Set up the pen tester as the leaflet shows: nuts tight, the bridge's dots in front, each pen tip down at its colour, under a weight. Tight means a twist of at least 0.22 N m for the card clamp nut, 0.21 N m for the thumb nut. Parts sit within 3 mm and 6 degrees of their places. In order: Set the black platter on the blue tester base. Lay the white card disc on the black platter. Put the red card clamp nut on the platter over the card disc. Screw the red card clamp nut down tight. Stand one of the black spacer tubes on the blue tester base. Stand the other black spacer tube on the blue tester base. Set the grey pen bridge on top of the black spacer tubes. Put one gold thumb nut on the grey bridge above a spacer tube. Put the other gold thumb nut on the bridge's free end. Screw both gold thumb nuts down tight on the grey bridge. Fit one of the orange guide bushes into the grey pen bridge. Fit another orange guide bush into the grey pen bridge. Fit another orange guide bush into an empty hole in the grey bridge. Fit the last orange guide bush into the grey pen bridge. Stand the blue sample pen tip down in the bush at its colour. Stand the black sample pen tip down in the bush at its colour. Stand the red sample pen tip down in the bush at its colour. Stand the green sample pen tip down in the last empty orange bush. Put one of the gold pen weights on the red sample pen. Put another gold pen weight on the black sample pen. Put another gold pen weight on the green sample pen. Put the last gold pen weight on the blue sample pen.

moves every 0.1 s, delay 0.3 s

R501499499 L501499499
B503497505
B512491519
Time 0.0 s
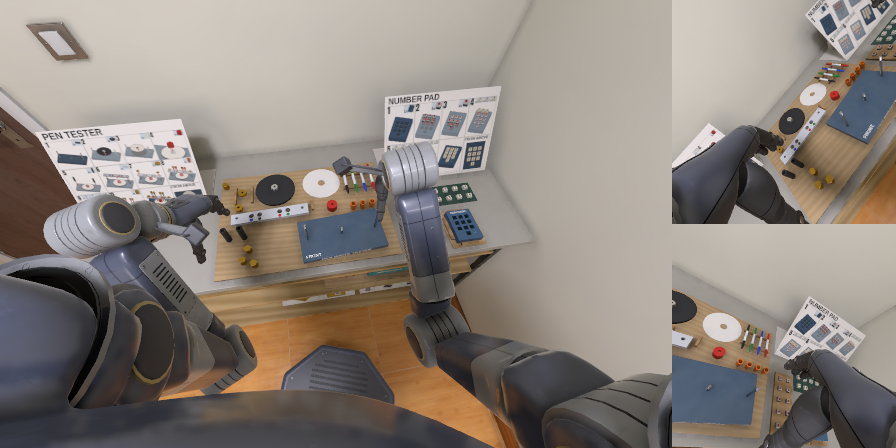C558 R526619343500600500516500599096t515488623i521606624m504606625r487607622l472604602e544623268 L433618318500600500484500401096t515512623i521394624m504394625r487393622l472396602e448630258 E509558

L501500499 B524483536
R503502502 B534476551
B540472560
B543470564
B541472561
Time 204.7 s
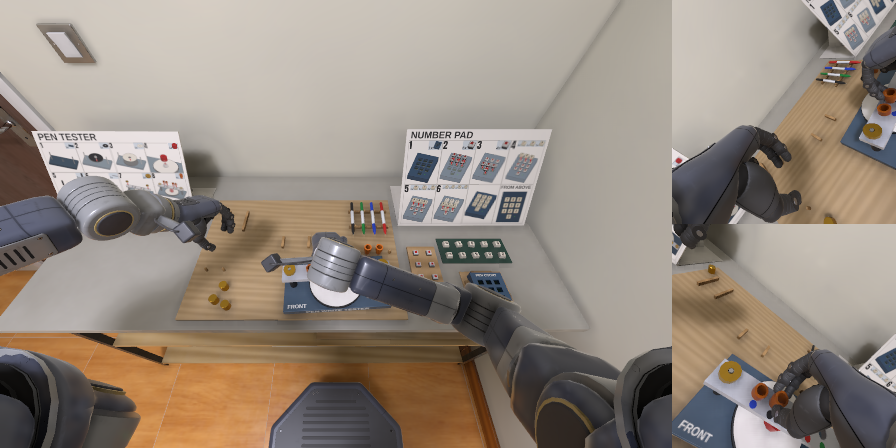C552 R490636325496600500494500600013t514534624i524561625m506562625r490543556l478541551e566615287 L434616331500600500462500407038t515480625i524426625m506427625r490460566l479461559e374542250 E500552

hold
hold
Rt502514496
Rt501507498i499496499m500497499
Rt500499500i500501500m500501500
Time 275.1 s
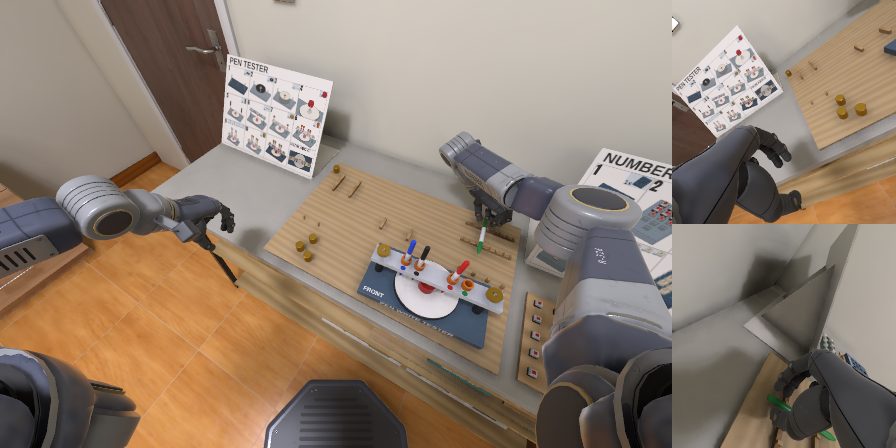C552 R605639362514599492586484452019t515530624i524564626m506564626r490540566l479540559e588572305 L434615331500600500462500407038t515480625i524426625m506427625r490460566l479461559e373545250 E500552

hold
Rt500505500i500494500m500494500
hold
Rt500505500i500494500m500494500
Rt500504500i500494500
Rt500504500i500499499m500499499
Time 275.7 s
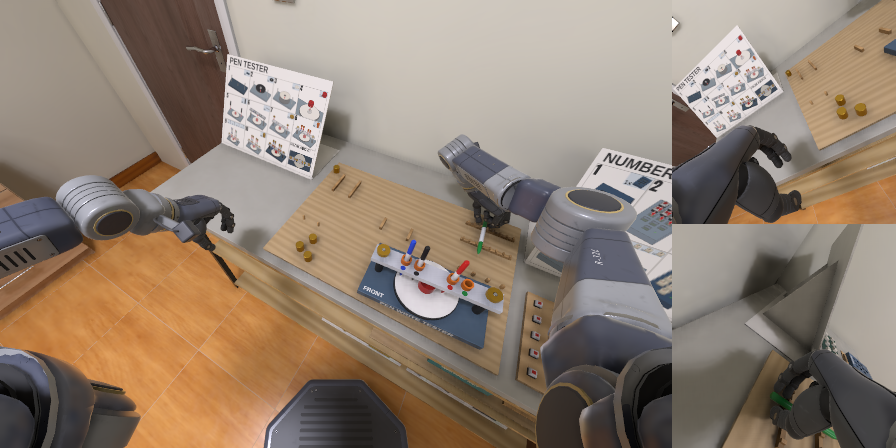C552 R605640362514599492586484452014t515532624i524561626m506561626r490540566l479540559e588573305 L434615331500600500462500407038t515480625i524426625m506427625r490460566l479461559e373545250 E500552

R500500499t500502500i499497499m500497499
Rt501506498i499495498m500495498r500500499l500500499
Rt501511496i498492498m499493497r500500497l500500497
R500498499t501513495m499493496l501500497
R500496499m499493497r500500497
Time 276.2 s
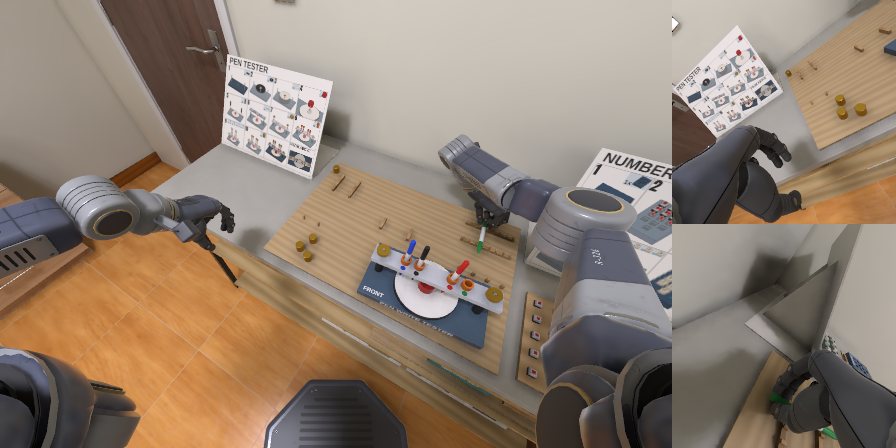C552 R605640362514599492586484452007t515535625i524558626m506558626r490540566l479540559e588573305 L434615331500600500462500407038t515480625i524426625m506427625r490460566l479461559e373545250 E500552

R500492499r500500497l501501498
R500489499t502512496l500500498
R498485495501499501500r500500497l500500498
R494480489502497502500
R492479484504494505500t501512496r500501497l500501498e530485481
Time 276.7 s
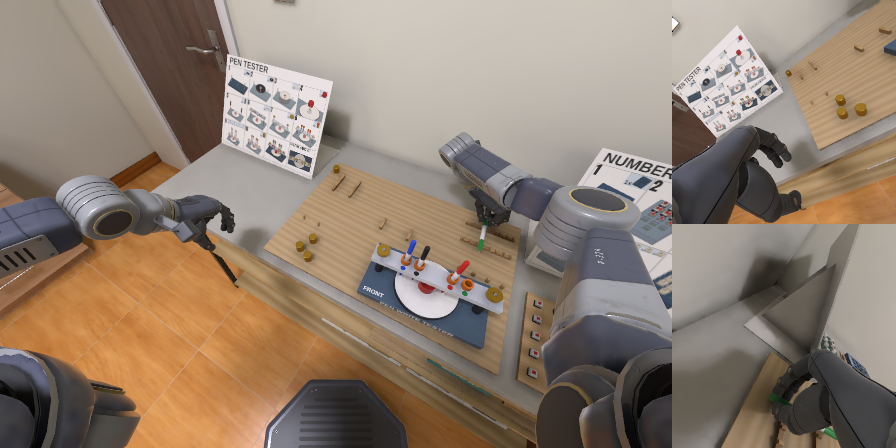C552 R605638362514599492586484452005t515536624i523556626m506557625r490540562l479540555e588572305 L434615331500600500462500407038t515480625i524426625m506427625r490460566l479461559e373545250 E500552

R491480480507489509500
R490481478509485512500
R489481477511482515500r500501498l500501498
R489481476513479517500
R489482476515477518500
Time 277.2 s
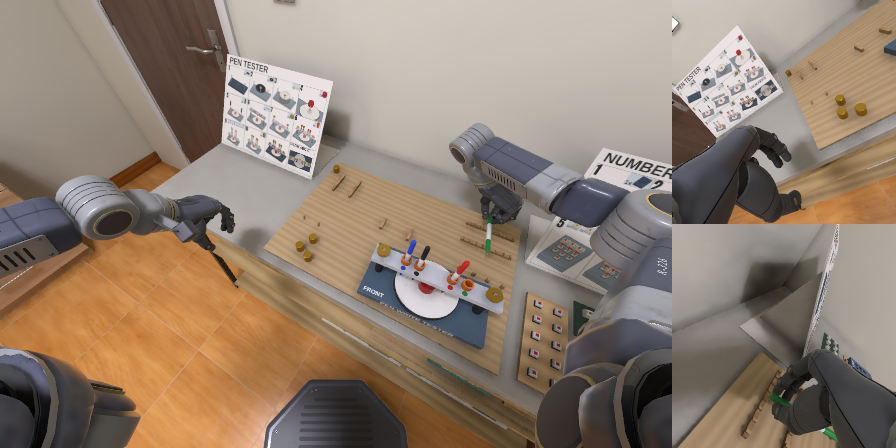C552 R601628356505600502593496463005t515536624i523556626m506556625r490540558l478541553e602566297 L434615331500600500462500407038t515480625i524426625m506427625r490460566l479461559e373545249 E500552

R490483477515477519500m500495498r500502499e529507436
R491484479515477519500e521512435
R491485480515476519500e512520436
R490486481515476519500e504527439
R491486482515476519500e497530445
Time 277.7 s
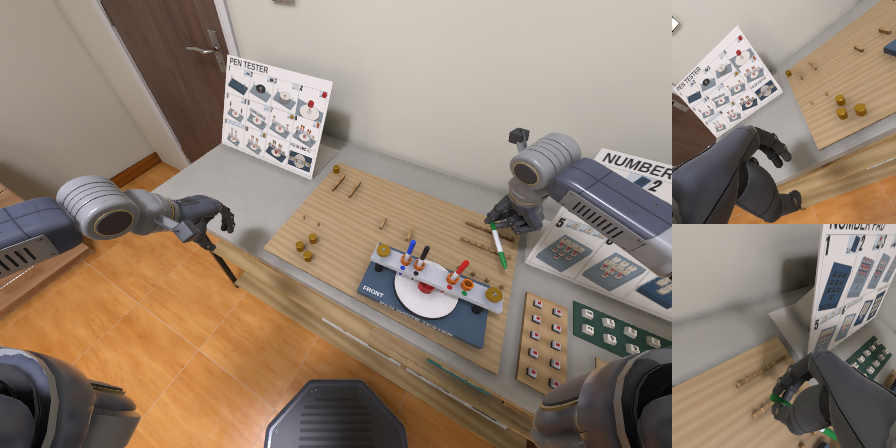C552 R594618345468592522595531506005t515536624i523556626m506557626r490542556l478542551e621567267 L434615331500600500462500407038t515480625i524426625m506427625r490460566l479461559e373545250 E500552

R492486483516477519500e490533453
R492486484516477519500
R492487484516477519500
R491487484516476518500
R490487484515476518500
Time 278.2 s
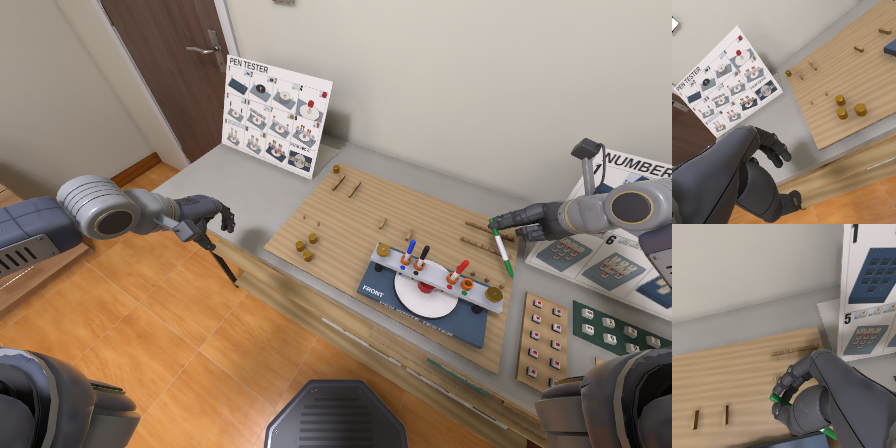C552 R587609335429567523566551555005t515536624i523556626m506557626r490543556l478542551e623580236 L434615332500600500462500407038t515480625i524426625m506427625r490460566l479461559e373545250 E500552

R489487484515476518500
R489487484516476518500
R488486483516476519500
R486484482515476519500e493514516
R485483481515476518500e494510518
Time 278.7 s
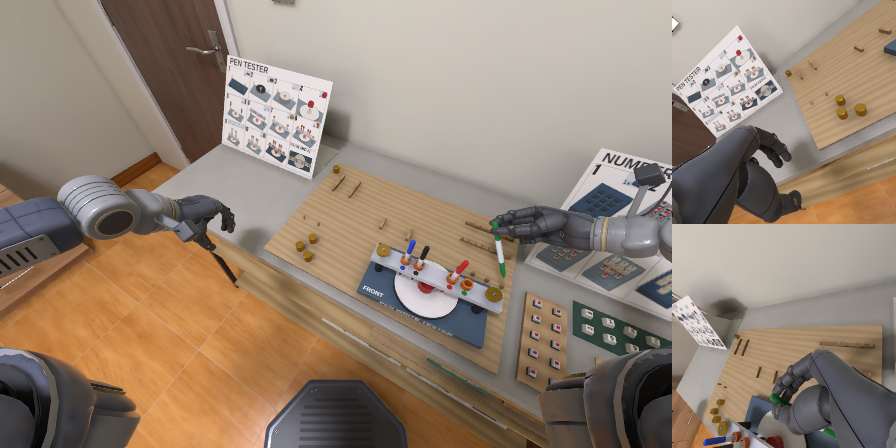C552 R581601326406534500516544588005t515536624i523556626m506557626r490543556l478542551e613598229 L434615332500600500462500407038t515480625i524426625m506427625r490460566l479461559e373545250 E500552

R484481479515477518500e493510518
R482478477515478518500
R482479477512482513500
R483482478507489507500
R487489482502495504500
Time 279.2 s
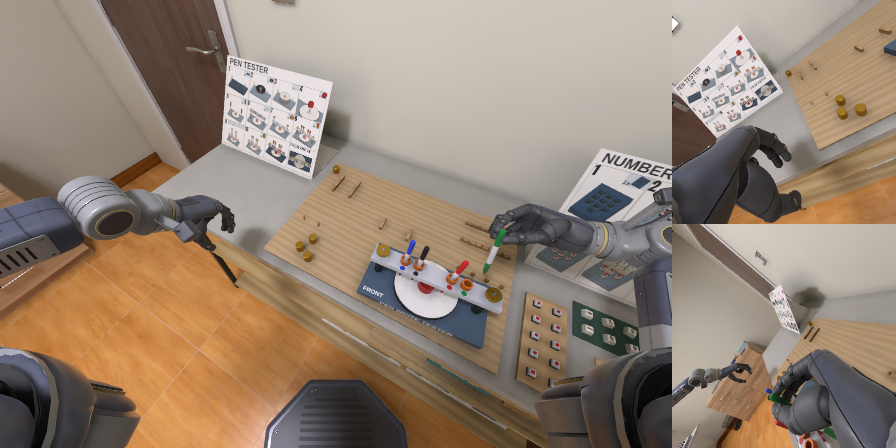C552 R573591314407506464464513593005t515536624i523556626m506557626r490543556l478542551e608606237 L434616332500600500462500407038t515480625i524426625m506427625r490460566l479461559e372545250 E500552

R492497487
R496501493500500500500
hold
R500501499
hold
